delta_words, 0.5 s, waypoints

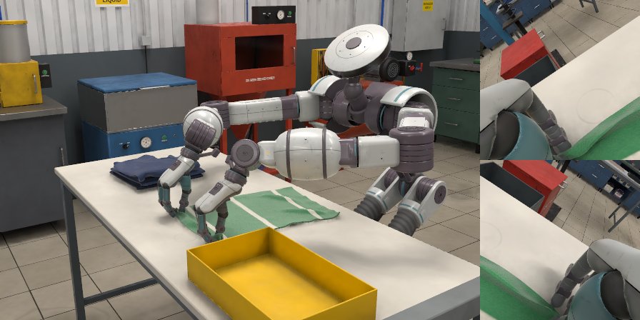R -211 636 1587, 5 100 2, -85 5 -53, 7, tips 22 44 154, 30 78 155, 5 64 156. L -84 636 1379, 4 100 3, 85 -5 53, 3, tips 23 -43 154, 30 -68 156, 6 -65 156. Base. Camera 658, 0 29 96, 100 1 0

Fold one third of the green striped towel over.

R right 2 down 5 tipaway 0 close 7t499503499i500489500m500497499 L right 1 down 3 tipaway 0 close 3t502468488i499523490m501512494 B500500500
